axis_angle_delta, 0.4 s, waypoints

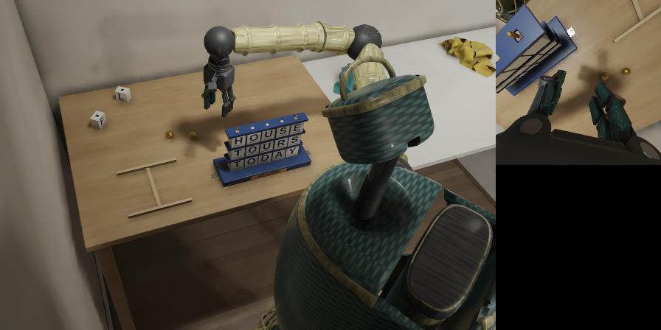R 640 -252 206, -1 0 -100, 99 11 -1, 54. Base. Camera -58 623 1178, 36 -56 -75, -80 -60 6

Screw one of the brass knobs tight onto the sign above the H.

position: 8.2 2.3 -5.0; rotation: 0.00 -0.03 1.00 19.8
base: 0.0 0.0 0.0
